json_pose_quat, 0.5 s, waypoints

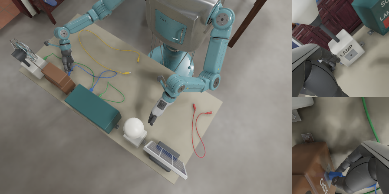R 684 -348 805, 77 62 -15, -19 -1 -98, 0, tips 13 39 124, 16 59 126, 7 45 63. L 601 217 871, 0 0 -100, -100 0 0, 96, tips 15 12 123, 21 -106 124, 4 -106 125. Base. Camera 858 311 1841, -29 -18 -94, -57 82 1
{"right": {"position": [0.684, -0.348, 0.805], "rotation": [0.602, -0.664, 0.368, -0.248], "gripper": 0.000, "thumb": [0.013, 0.039, 0.124], "index": [0.016, 0.059, 0.126], "middle": [0.007, 0.045, 0.063]}, "left": {"position": [0.601, 0.217, 0.871], "rotation": [0.001, 0.707, -0.707, 0.000], "gripper": 0.096, "thumb": [0.015, 0.012, 0.123], "index": [0.021, -0.106, 0.124], "middle": [0.004, -0.106, 0.125]}, "base": [0.000, 0.000, 0.000]}

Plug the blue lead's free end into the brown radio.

{"right": {"position": [0.682, -0.348, 0.805], "rotation": [0.602, -0.665, 0.367, -0.247], "gripper": 0.003, "thumb": [0.013, 0.037, 0.124], "index": [0.015, 0.063, 0.126], "middle": [0.006, 0.045, 0.063]}, "left": {"position": [0.601, 0.218, 0.871]}}
